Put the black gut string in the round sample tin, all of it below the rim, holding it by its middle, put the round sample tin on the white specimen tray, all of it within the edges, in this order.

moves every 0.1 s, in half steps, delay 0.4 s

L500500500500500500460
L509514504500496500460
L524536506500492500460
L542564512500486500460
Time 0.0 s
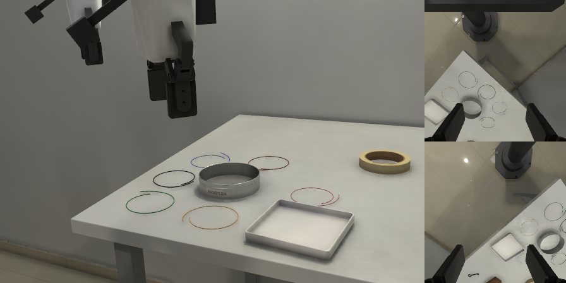C518 R485532389500600500469500595089e420464304 L440530484500600500469500595089e337458513

L553580513500482500460
L560592518500478500475
L564596517500478498500
L567594520500478498500
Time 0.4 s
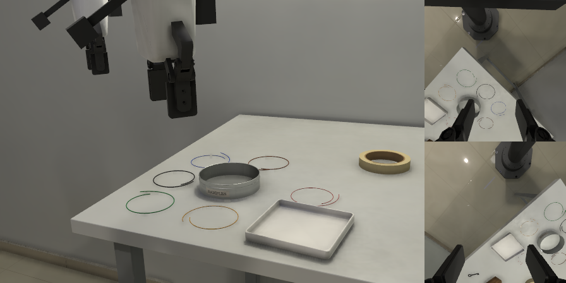C518 R485532389500600500469500595089e420464304 L446538485499600500462500593036e342457508

L567594520499478496500
L561594520501478496500
L550592518501480496500
L536586511499482496500
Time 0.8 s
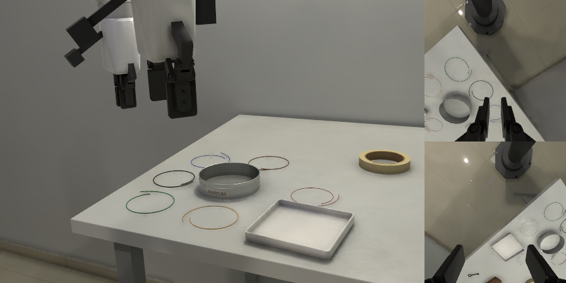C518 R485532389500600500469500595089e420464304 L458557489498600500449499586018e358455486

L522576507500484498500e553536464
L509564504500488498500e539530474
L506548499500492498500
L500532502500494498500
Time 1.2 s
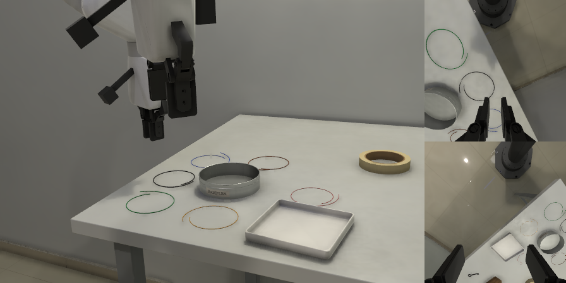C518 R485532389500600500469500595089e420464304 L467573491499600500439499579018e375464469

hold
hold
hold
L500514500
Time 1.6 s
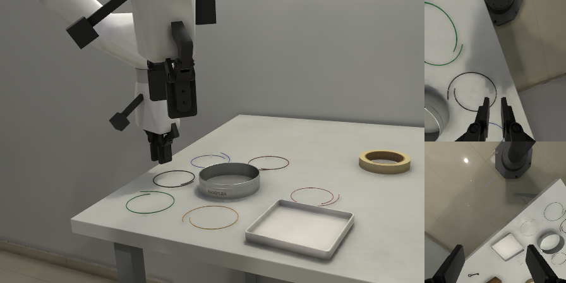C518 R485532389500600500469500595089e420464304 L468584492499600500433499575018e382469465

L500528500
L498530500
L500518500
L500510500
L500510500
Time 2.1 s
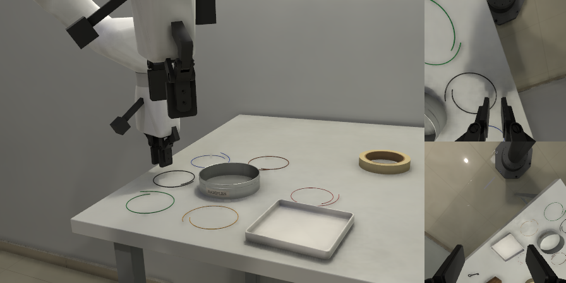C518 R485532389500600500469500595089e420464304 L468587492500600500433500575018e383470465

hold
hold
L500504498500500500491
L500504498500500500491
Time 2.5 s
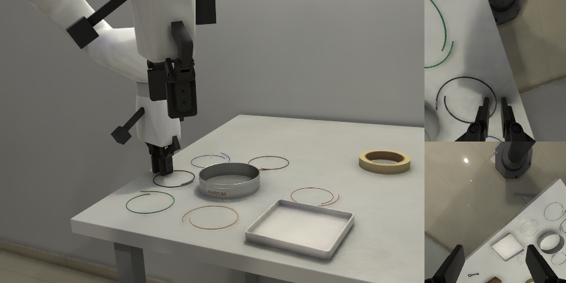C518 R485532389500600500469500595089e420464304 L468589492500600500433500574018e384471465

L500504498500500500484
hold
hold
hold
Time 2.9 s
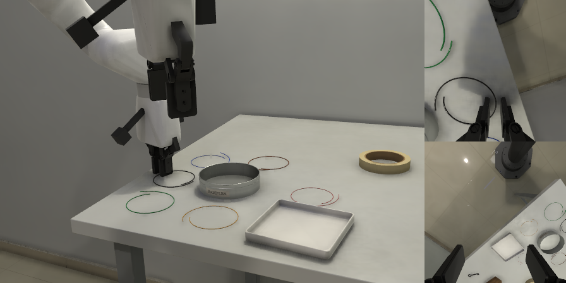C518 R485532389500600500469500595089e420464304 L468590492500600500433500574009e384471465

L500498500
L500476500
L500446500500500498500
L505414497498492492500e451464517
L506402492495482487500e438458524
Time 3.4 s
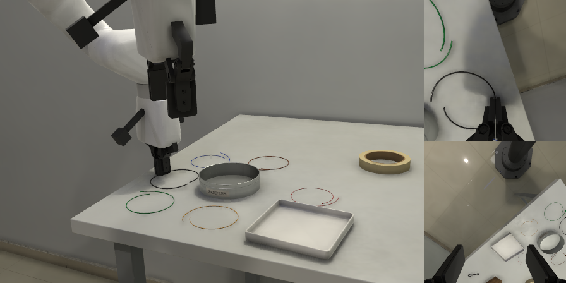C518 R485532389500600500469500595089e420464304 L468590492500600500433500574001e384471465

L512398482491476482500e434458533
L524402479491470480500
L545424468489470480500
L569448454487472481500
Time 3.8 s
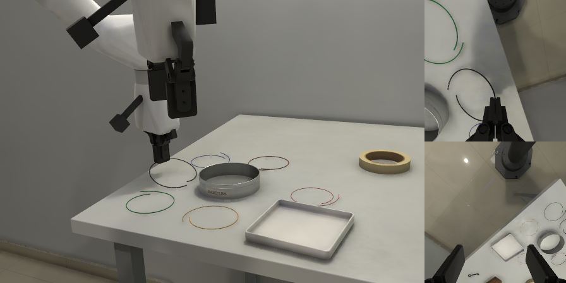C518 R485532389500600500469500595089e420464304 L469578491503600499431503572001e375464468

L584474450487472481500
L586490449485472481500
L581500454485474481500
L572502459487478483500e535528468
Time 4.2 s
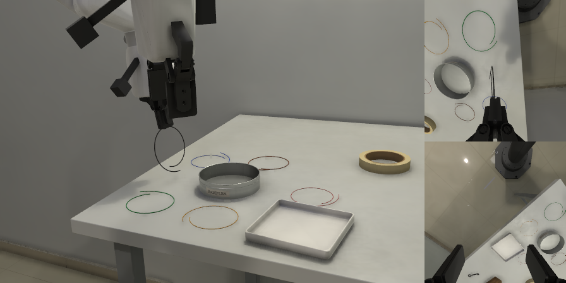C518 R485532389500600500469500595089e420464304 L475560486519598494419519556000e369460472

L558502467488482486500e528524474
L547502474491486488500
L530500488494492491500
hold
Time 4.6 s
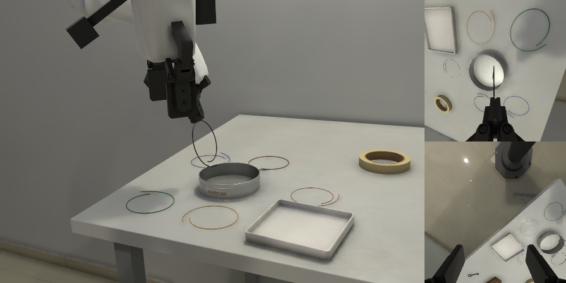C518 R485532389500600500469500595089e420464304 L492558476532594489414534538000e376466466

hold
hold
hold
L498522500
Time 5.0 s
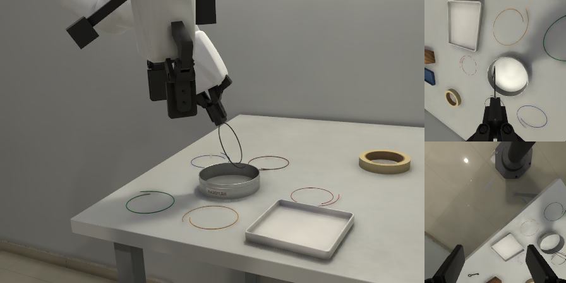C518 R485532389500600500469500595089e420464304 L500558472539591487414541528000e379468463

L497544503
L489564507
L485562508
L478564510e513512495
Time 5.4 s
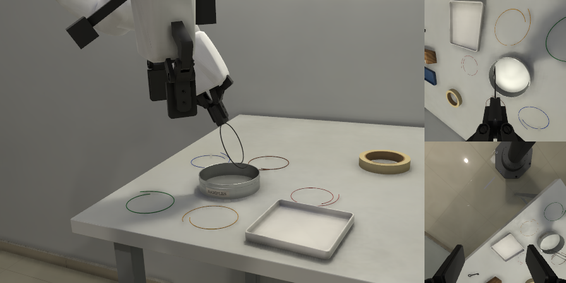C518 R485532389500600500469500595089e420464304 L500559472540591487414542528000e380468463

L475562508
L484554504
L492552502
L500542498
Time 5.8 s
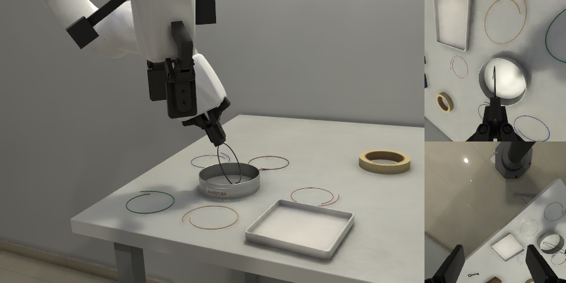C518 R485532389500600500469500595089e420464304 L497572473539591487413541528000e383471463

L502530501500500500510
L502516501500500500508
hold
L500500498
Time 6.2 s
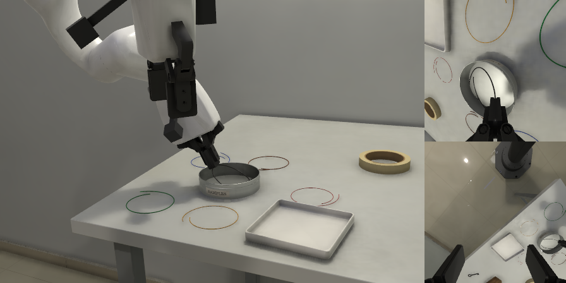C518 R485532389500600500469500595089e420464304 L495583474539591487414542528000e387474462

hold
hold
hold
R506512525500504500460 L500474500
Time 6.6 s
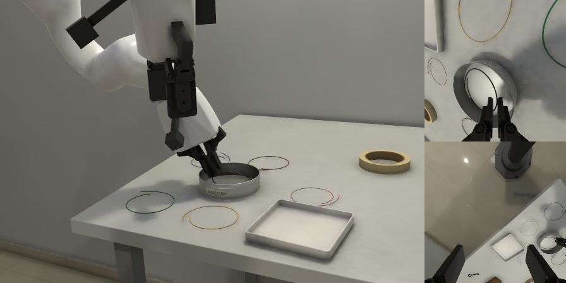C518 R485532389500600500469500595089e420464304 L495584474539591487414542528007e388475462

R513524552500510500460 L500446502
R516536580500514500460 L502418514e463468507
R523542591500520500460e530490592 L494416533500500502540
R526546603501520498461e549508587 L493426560500500500540
R527544607501520498500 L488446590500498500540
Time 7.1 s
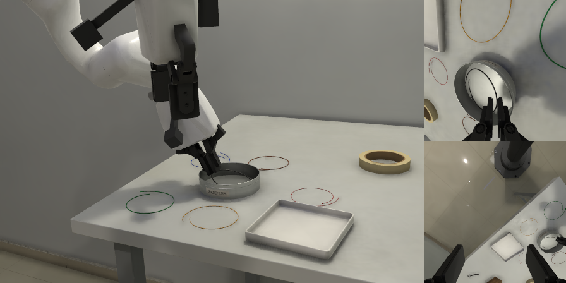C518 R486535394500600500472500596082e421463310 L496579474540591487414542528007e386473463

R528546609501520498500 L486466605500500502540
R527550607501522498500 L488470606500500500540
R526552609501522498500 L486474607500500500526
R525552607501520498500 L486476605e504494530
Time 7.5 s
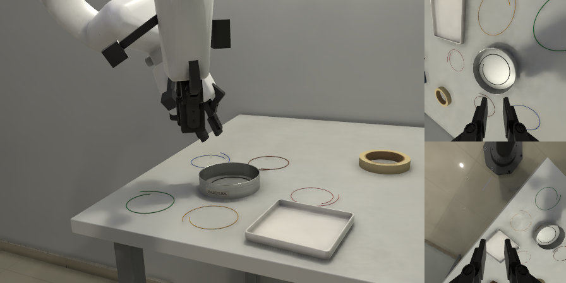C518 R491543413499600500485500599026e431464327 L494565485540591487414542528044e379466468

R525552607501520498500 L488478598e506498523
R522554604500520498500 L489480585e507500521
R521562590500520498500e538580575 L490484575
R514570571500516498500e544592551 L493486560
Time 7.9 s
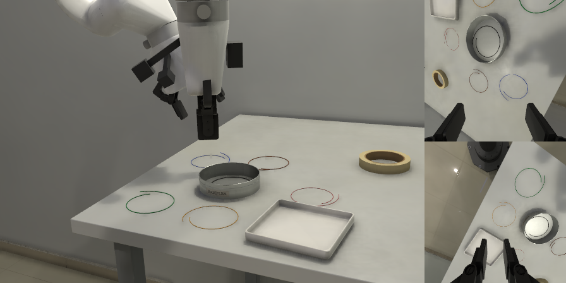C518 R496553434499600500500500600026e446475342 L491559506540591487414542528089e378464476

R513572542501516498500e539580523 L496494532
R506568523501514498500e527556510
R502554510501510498500e515532500
R500544502500506498500 L500500498
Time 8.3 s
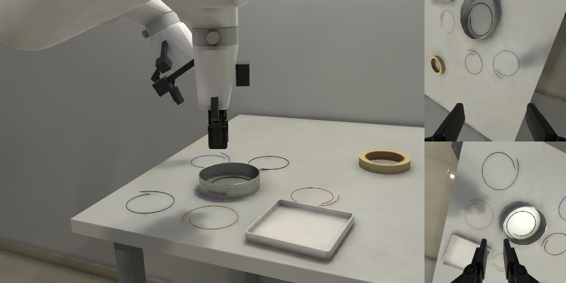C518 R500565452499600499513501599026e454492357 L489556522540591487414542528089e380464480

R500526500
R500508500502502500500
R500502500
hold
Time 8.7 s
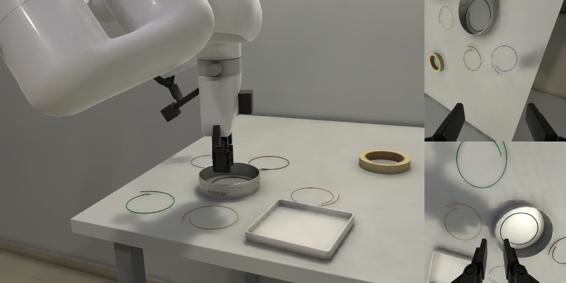C518 R501576455500600499520501598026e458500359 L488555524540591487414542528089e380464480

hold
R500518500
R500534500
R500544498
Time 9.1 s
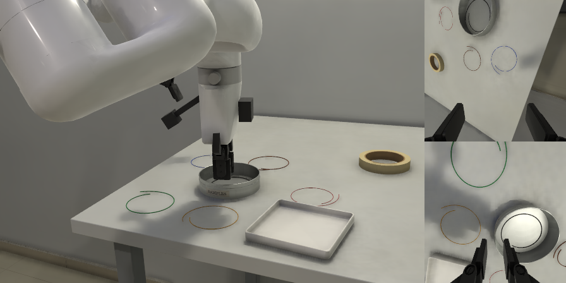C518 R501578455500600500521500598026e458501358 L488555523540591487414542528089e380464480

R500532500
R500518500
R500512498
hold
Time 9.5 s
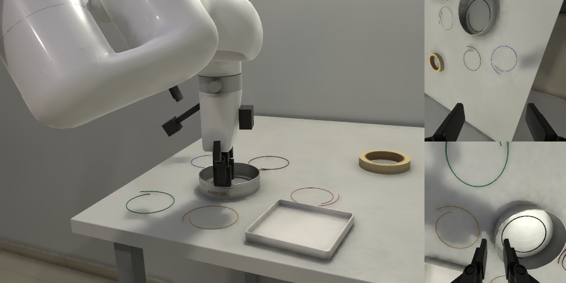C518 R501584455500600500521500598026e459503359 L488555523540591487414542528089e380464480

R502498500500500500474
R500498500
hold
hold
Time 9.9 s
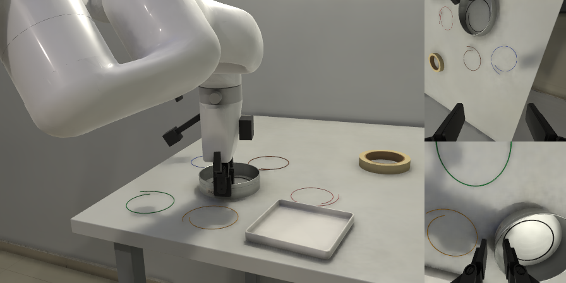C518 R501586455500600500521500598026e459504359 L488555523540591487414542528089e380464480

R500500500
hold
hold
hold
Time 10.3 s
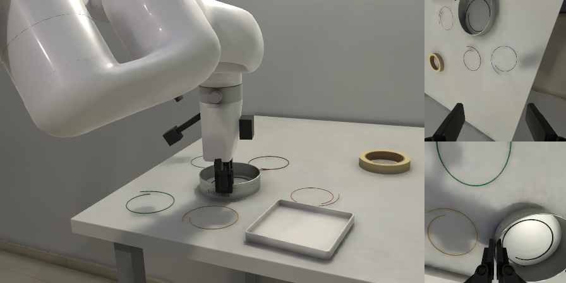C518 R501585455500600500521500598003e459504359 L488555523540591487414542528089e380464480

R500484500
R503468495500502500500
R512456476500508498500
R523464451500512500500
R533480428500516502500
R540490413500518502500
R542498407500520500500
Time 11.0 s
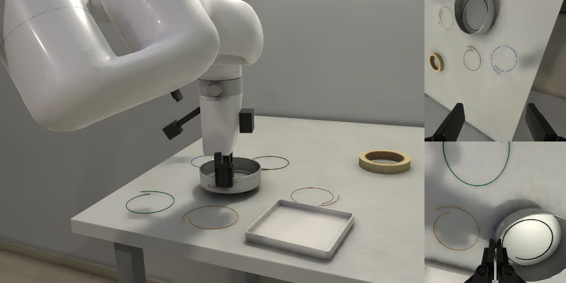C518 R502579452501600500524500597003e459501357 L488555523540591487414542528089e380464480

R542498407500520500500
R539498412500518500500
R537502418500516502500
R533500428500514502500e493486458
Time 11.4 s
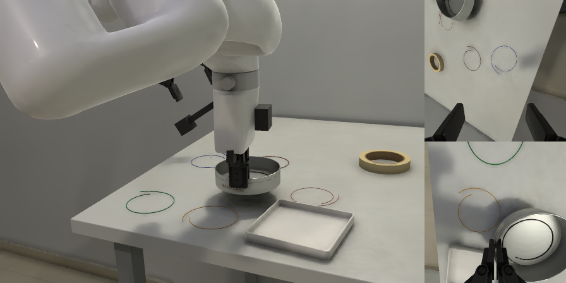C518 R510577435501600500537500593003e460496344 L488555523540591487414542528089e380464480

R531500434500512500500
R525500444500510500500
R521504451498510500500
R516508465498508500500
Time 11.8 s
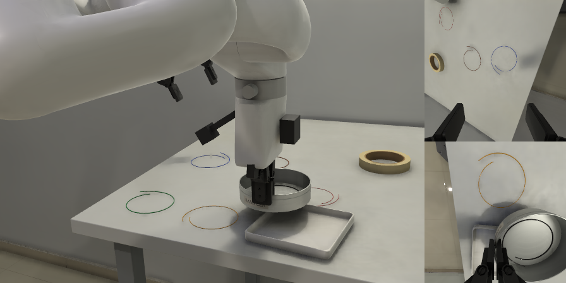C518 R517577420500600500546500589003e460493333 L488555523540591487414542528089e380464480

R511510477500506500500
R505508486500504500500
R502504493
hold
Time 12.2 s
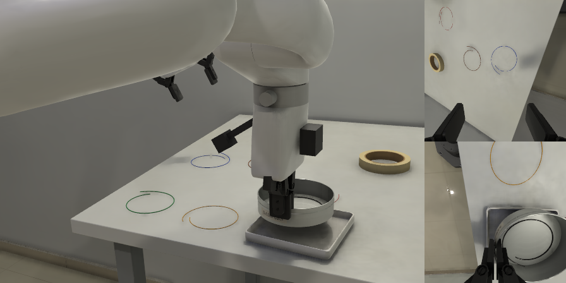C518 R521578410500600500552500586003e459492327 L488555523540591487414542528089e380464480

hold
hold
R500510500
R500520500
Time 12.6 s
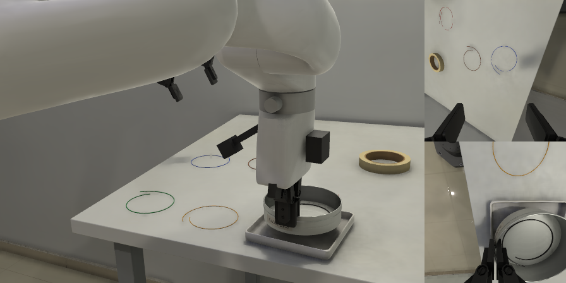C518 R522579409500600500553500585003e459492326 L488555523540591487414542528089e380464480

R500524500
R500518500
R500514500
R500514498500500500514
hold
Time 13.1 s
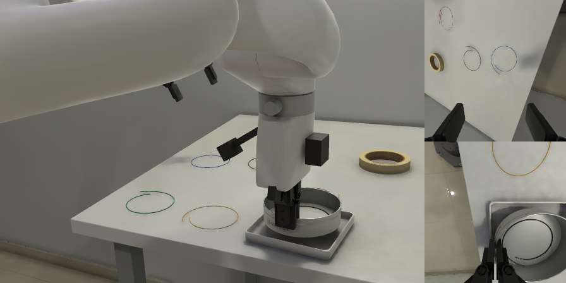C518 R522582409500600500553500585003e460493327 L488555523540591487414542528089e380464480

hold
hold
hold
hold
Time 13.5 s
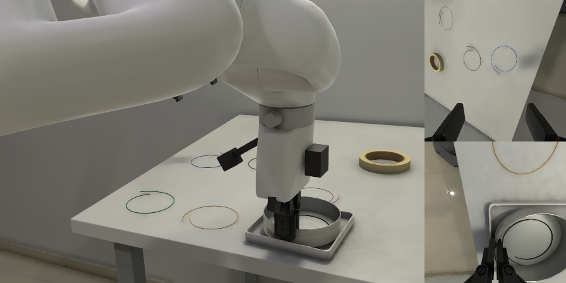C518 R522585409500600500553500585019e460494327 L488555523540591487414542528089e380464480

R500474500
R498448500
R493418496
R481412490500500500540
R470416479500500500540e464448478
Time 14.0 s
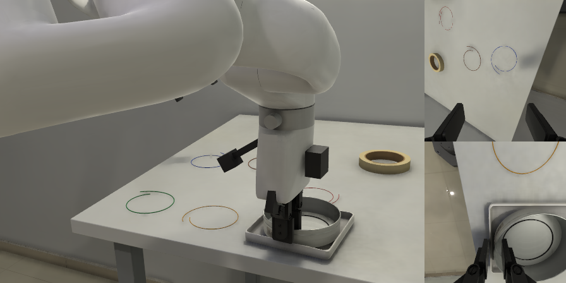C518 R522584408500600500553501585020e460494326 L488556523540591487414542528089e380464480

R459428477500500502540
R456444474499500502540
R465456476499500502536
R478474487
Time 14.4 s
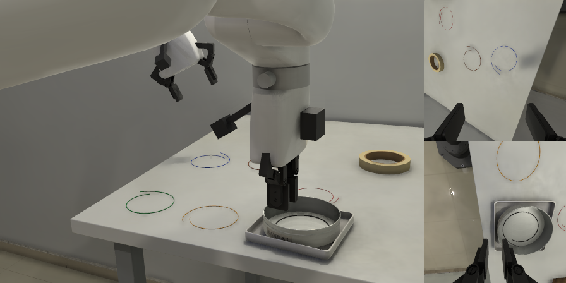C518 R519566407501600500553499585034e454485323 L488555523540591487414542528089e380464480

hold
hold
L500500500
R500500500500500500500
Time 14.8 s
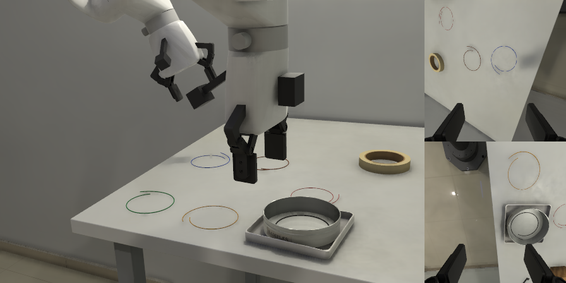C518 R511557403500600500553500585089e448478318 L488555523540591487414542528089e380464480

hold
hold
hold
hold
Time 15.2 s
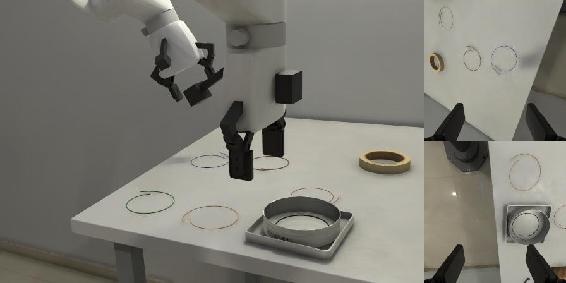C518 R511557402500600500553500585089e448478318 L488555523540591487414542528089e380464480

hold
hold
hold
hold
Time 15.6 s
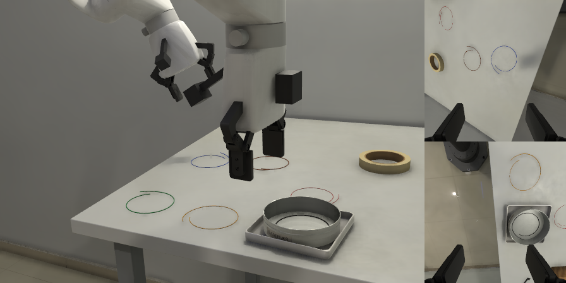C518 R511557402500600500553500585089e448478318 L488555523540591487414542528089e380464480

hold
hold
hold
hold
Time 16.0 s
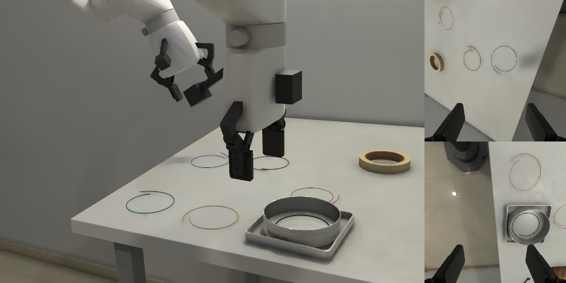C518 R511557402500600500553500585089e448478318 L488555523540591487414542528089e380464480

done
